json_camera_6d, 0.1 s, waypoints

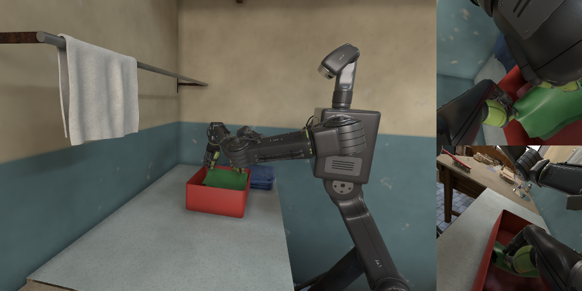R 120 130 1084, 3 100 3, -40 4 -92, 0, tips 13 36 124, 21 51 126, 3 52 126, -13 48 122, -28 49 109. L -36 115 1130, -30 95 2, -14 -2 -99, 0, tips 21 -35 125, 21 -53 126, 4 -47 125, -12 -47 122, -27 -49 109. Base. Camera 487, 4 -98 -21
{"right": {"position": [0.120, 0.130, 1.084], "rotation": [0.916, -0.015, -0.400, -0.399, 0.042, -0.916], "gripper": 0.000, "thumb": [0.013, 0.036, 0.124], "index": [0.021, 0.051, 0.126], "middle": [0.003, 0.052, 0.126], "ring": [-0.013, 0.048, 0.122], "little": [-0.028, 0.049, 0.109]}, "left": {"position": [-0.036, 0.115, 1.130], "rotation": [0.944, 0.298, -0.144, -0.143, -0.023, -0.989], "gripper": 0.000, "thumb": [0.021, -0.035, 0.125], "index": [0.021, -0.053, 0.126], "middle": [0.004, -0.047, 0.125], "ring": [-0.012, -0.047, 0.122], "little": [-0.027, -0.049, 0.109]}, "base": [0.000, 0.000, 0.000]}

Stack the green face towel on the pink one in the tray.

{"right": {"position": [0.121, 0.132, 1.090], "rotation": [0.914, -0.018, -0.405, -0.403, 0.072, -0.912], "gripper": 0.001, "thumb": [0.020, 0.074, 0.105], "index": [0.019, 0.028, 0.115], "middle": [0.005, 0.040, 0.119], "ring": [-0.013, 0.048, 0.122], "little": [-0.028, 0.050, 0.109]}, "left": {"position": [-0.034, 0.117, 1.137], "rotation": [0.945, 0.296, -0.139, -0.146, 0.005, -0.989], "gripper": 0.000, "thumb": [0.020, -0.072, 0.105], "index": [0.019, -0.031, 0.116], "middle": [0.005, -0.037, 0.120], "ring": [-0.012, -0.047, 0.122], "little": [-0.028, -0.049, 0.109]}, "base": [0.000, 0.000, 0.000]}
